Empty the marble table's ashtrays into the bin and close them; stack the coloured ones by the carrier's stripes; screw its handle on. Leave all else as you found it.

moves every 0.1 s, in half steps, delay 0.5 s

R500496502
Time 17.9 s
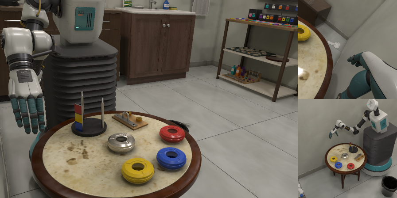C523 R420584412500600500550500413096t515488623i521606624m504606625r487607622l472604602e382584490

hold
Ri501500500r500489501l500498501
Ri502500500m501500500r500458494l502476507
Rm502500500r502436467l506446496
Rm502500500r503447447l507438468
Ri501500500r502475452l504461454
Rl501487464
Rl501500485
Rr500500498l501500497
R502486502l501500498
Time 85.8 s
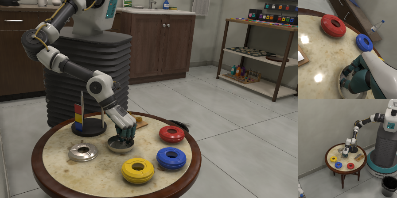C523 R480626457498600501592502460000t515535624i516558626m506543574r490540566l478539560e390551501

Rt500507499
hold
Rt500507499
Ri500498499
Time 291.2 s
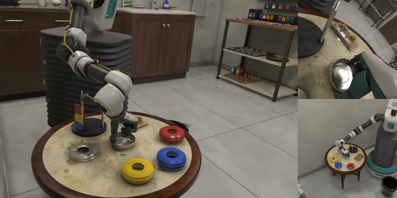C523 R476623454500600500545500590054t515500625i515594626m506544574r490540566l479539560e426554494

R498506504
hold
R498498502
hold
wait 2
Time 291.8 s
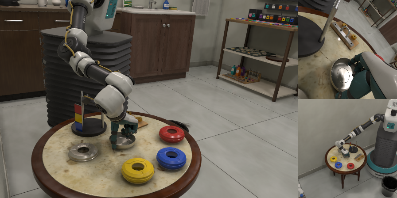C523 R476624454500600500544500590054t515500625i515594626m506544574r490540566l479539560e427555495

R498496502t500503500i500496500
R498496500
R496498498t500503500i500496500
R496498498t500501500i500499500
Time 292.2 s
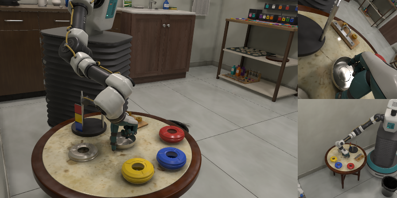C523 R476626454500600500545500590054t515500625i515595626m506544574r490540566l479539560e428555495

R496498498t500506500i500493500m500500499r500500499l500500499
Rt500501500i500497500r499500500l501500500
R498496500t500508500i500490500m500500498r500500498l500500498
Rt500498500i500502500m500500501r500500501l500500501
Rm500500501
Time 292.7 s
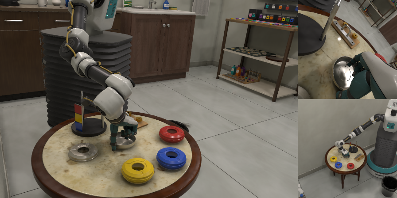C523 R476626453500600500544500590050t515503625i515591626m506544574r490540566l479539560e429555495

Ri500505500
hold
hold
R498478504t500495500i500507500
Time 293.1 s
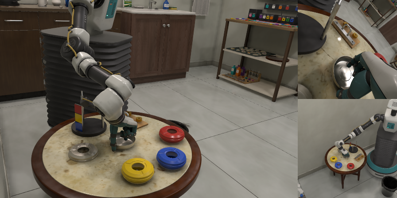C523 R475626453500600500544500590042t515507625i515586626m506544573r490540565l479539559e430554495

R498462504500504500500t500493499i500510499
R498458504500518500500i500507500
R500466508500532498500t500496500i500501500
R502474510500538498500
R504480510500540498500
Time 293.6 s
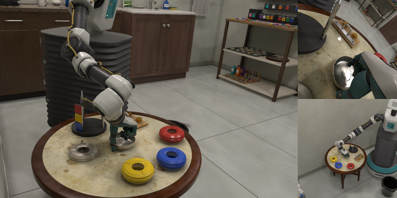C523 R476626453500600500545500590047t515504625i515590626m506544574r490540566l478539560e430554495

R504484510502540498500
R502486510502540498500
R502486510500536498500
R502488508500530498500
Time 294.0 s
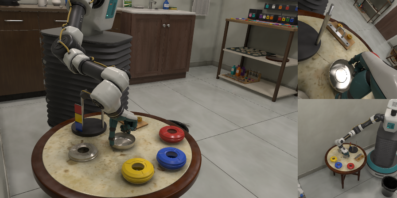C523 R476620453499600500552500586058t515498624i515599625m506544574r490540566l478539560e419552493

R502490506500518498500
hold
R498496502500502500500
hold
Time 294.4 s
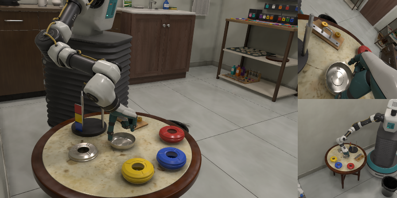C523 R477617455500600501576499565059t515496625i515597626m506544574r490540566l478539560e406547491

R498496502
Ri501501500m500500501
Rt500498500i503503500m499501512
Rt500495499i505506499m499514534
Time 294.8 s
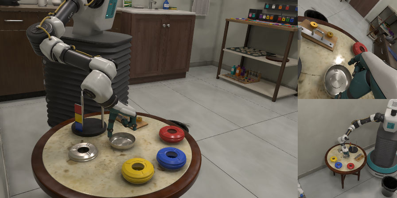C523 R477616456501600501585499553059t515496625i515597626m506544574r490540566l479539560e401543490

Rt500493499i507507499m499537547
Rt500493499i506506499m501557538
Rm501545518
Rm501527502
Rm501513499
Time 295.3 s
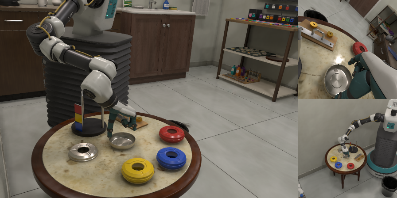C523 R477616456501600501585499553059t515496625i515597626m506544575r490540566l479539560e401543490

hold
R498504502m500504500
R498516502
R498524500
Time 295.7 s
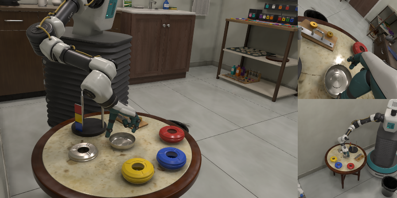C523 R477616456501600501585499553096t515488623i523606624m506594626r490540566l479539560e401543490

R498526502
R498524502
R498520502
R500514502
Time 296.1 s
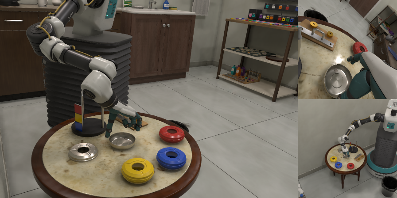C523 R477616456501600501585499553096t515488623i524606624m507606625r490540566l479539560e401543490

hold
hold
hold
Rt500510501i500495501m500494500
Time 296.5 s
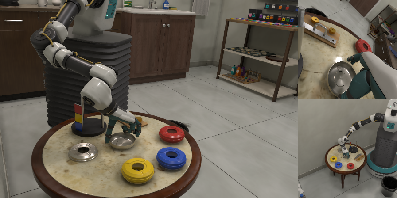C523 R477621456501600501585499553096t515488623i524606624m506606625r490540566l479539560e403548493

Ri500488501m500488500
Rt500509501i500487501m500488500
Rt500506502i500498501m500500501l500500499
Rt500515503i499496502m500498501r500500498l500500498
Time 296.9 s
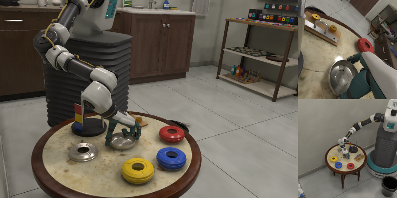C523 R477624456501600501585499553096t515488623i524606624m506606625r490540566l479539560e405550494

Rt501526503i499492503m500494501r500500497l501500497
Rt501526502i499487503m500490500
Rt501523501i499486503m500489500r500500497l501501497
R500494504i499485503r500500497
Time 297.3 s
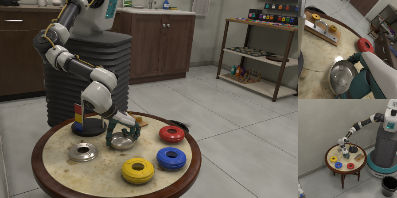C523 R477624456501600501585499553091t515493623i524599625m506599625r490540566l478539560e405550494

R506480512l501501498
R514466524r500500497l500500498
R534462552500498500500
R552468580t501523502r500500497l500500498
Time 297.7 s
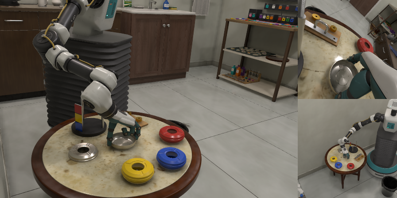C523 R477624456501600501585499553091t515497625i524603625m506602626r490540564l479539557e405550494

R564474594500498498500
R564476594500498498500i498486503r500501498l500501498
R566474596500498500500
R566474596500498500500
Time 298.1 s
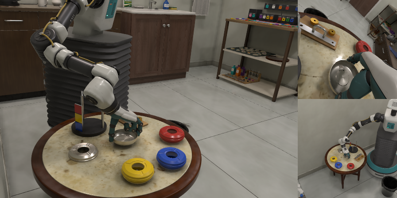C523 R479621458501600501585499553091t515496624i524602625m506601625r490540561l479540555e403549493

R566474596r499501499l500501499
R564474596500498500500
R564474594500496500500
R560476588m501490501r500502499
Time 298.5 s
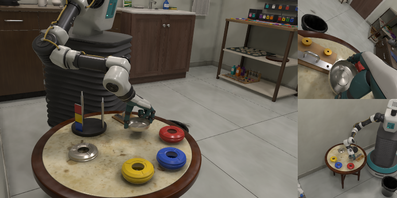C523 R492616477501600501584498555091t515495624i524602625m506601625r490540558l479540552e402554497

R548480570
R532484550
R516490526
hold
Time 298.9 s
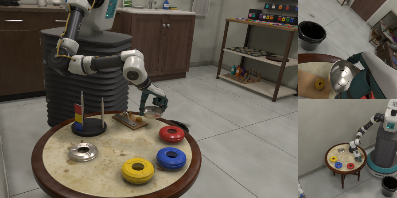C523 R506611497501600501583499556091t515495624i524602625m506601625r490541557l478542551e412568509

hold
hold
hold
hold
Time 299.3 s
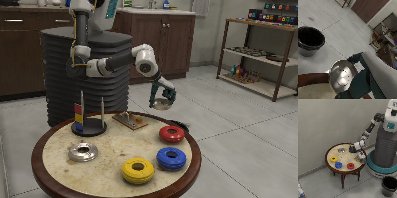C523 R515608510501600501583499556091t515495624i524602625m506601626r490543556l478542551e425578523

hold
R500498500
hold
R500498500
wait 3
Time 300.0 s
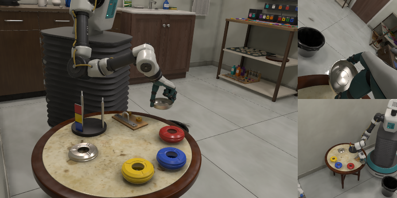C523 R515608510501600501582499557091t515495624i524602625m506601626r490543556l478542551e426579525

B500500503
B500500513
B500500527
B500500541
B500500553
B500500563
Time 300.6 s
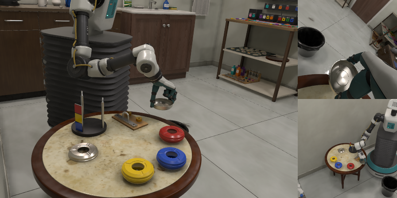C523 R516608510501600501582499557091t515495624i524602625m506601626r490543556l478542551e426579524

B500500571
B500500574
B500500574
B500500573
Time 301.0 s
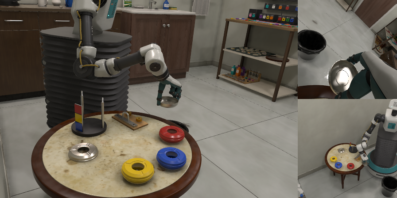C523 R522608517501600501578498562091t515495624i524602625m506601626r490543556l478542551e432579525

B500500569
B500500561
B500500549
B500500536
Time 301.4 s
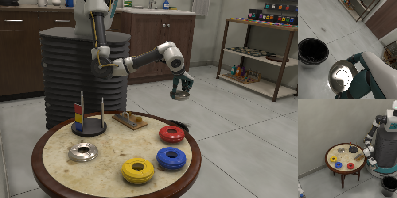C523 R541608543501600501562499578091t515495624i524602625m506601626r490543556l478542551e449579529

B500500523
hold
hold
hold
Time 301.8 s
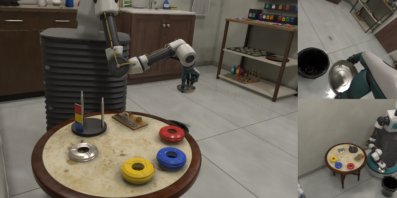C523 R551608567500600501546499589091t515495624i524602625m506601626r490543556l478542551e464579537

hold
R498500504t502523502i497485503m501490500
R490514514500504498500
R482534528500508498500
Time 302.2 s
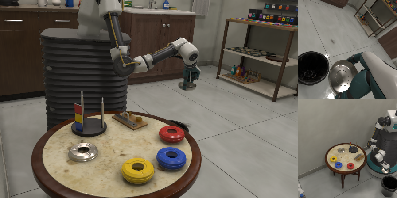C523 R553608575500600501541499591091t515495624i524602625m506601626r490543556l478542551e470579541

R468558550504514502500
R460574566508520506500
R458576576518524516500
R462566576526524528500
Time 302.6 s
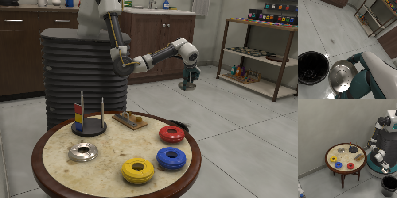C523 R553609575501600501541499591091t515495624i523602625m506601626r490543556l478542551e469579541

R470548566532522538500
R478534554536520542500
R484522544536520544500
R486516536536518544500t500524502i499486503
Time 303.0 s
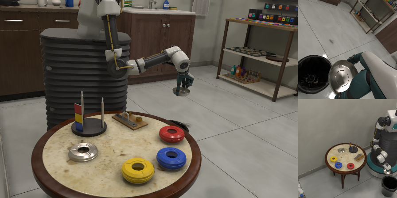C523 R547622586498600506551496586091t516495624i523602625m506600626r490543556l478542551e461584552

R488512532536518544500
R488510528534520544500
R490508526534520546500
R490508522532520546500
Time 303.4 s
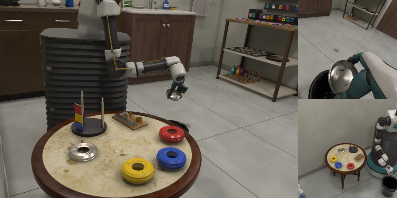C523 R540632600474592531565493575091t516495624i523602625m506600626r490543556l478542551e459585560

R492508516532520546500
R494506512532522546500
R496504508532522546500
R496504508532522546500
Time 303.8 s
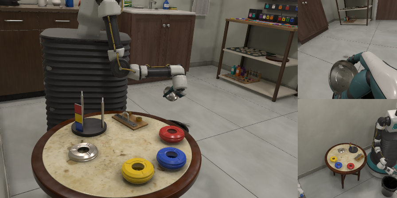C523 R537635608454568556577499564091t515495624i523602625m506600626r490543556l478542551e464584558

R496504504530522546500
R498502502530524546500
R500500500532524546500
R500500498532524544500
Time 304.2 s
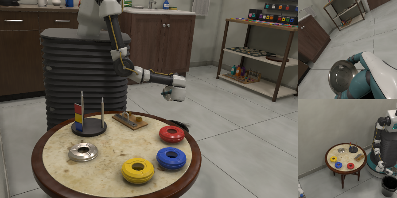C523 R535635612446535577584512553091t515495624i523602625m506600626r490543556l478542551e468583557

R500498496532524544500
R502498494534524544500
R502496494536524542500
R502494494536524542500
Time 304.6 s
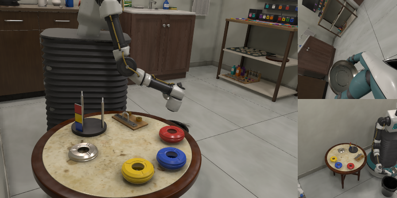C523 R536635613454499589585530544091t515495624i523602625m506600626r490543556l478542551e472582556

R500494496532520536500
R500496496528516528500
R500494498518510516500
hold
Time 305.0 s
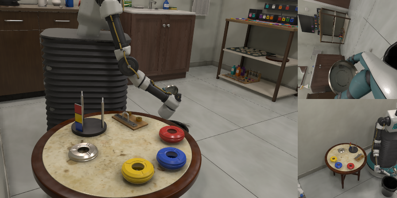C523 R537634612476465590580546539091t515495624i523602625m506600626r490543556l478542551e474581557

hold
hold
hold
hold
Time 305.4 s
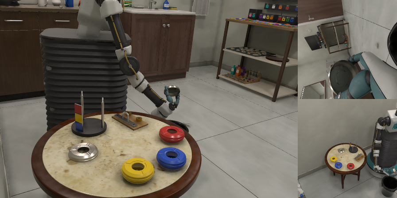C523 R538633610499443582573556540091t515495624i523602625m506600626r490543556l478542551e475581558

hold
R498494502
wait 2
R498496502
hold
R500494500498498498500
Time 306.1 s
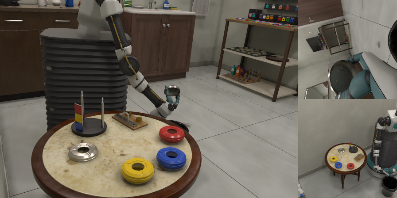C523 R538633610500441581573556540091t515495624i523602625m506600626r490543556l478542551e475581559

R504488492488492484500
R510480482478486470500
R514474474470482460500
R514472472466480454500t500523501i498485502m502490500
R514472472464478452500
R514472474464476452500
